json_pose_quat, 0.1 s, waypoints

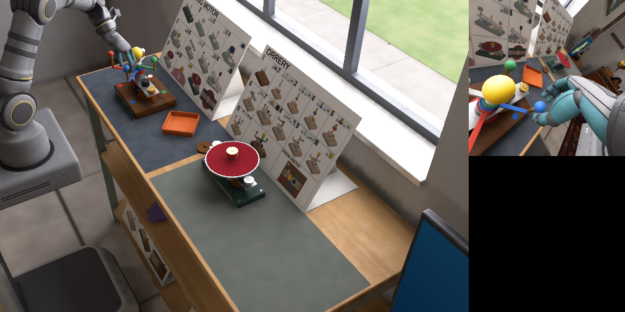R 433 183 165, 0 0 -100, 29 -96 0, 34, tips 13 16 105, 20 63 106, 5 62 105. Base. Camera 2 -1208 1043, 38 64 -66, 86 -51 0
{"arm": {"position": [0.433, 0.183, 0.165], "rotation": [0.001, 0.989, 0.147, 0.002], "gripper": 0.034, "thumb": [0.013, 0.016, 0.105], "index": [0.020, 0.063, 0.106], "middle": [0.005, 0.062, 0.105]}, "base": [0.000, 0.000, 0.000]}

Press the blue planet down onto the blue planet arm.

{"arm": {"position": [0.433, 0.183, 0.161], "rotation": [0.000, 0.989, 0.150, 0.002]}, "base": [0.000, -0.001, 0.000]}
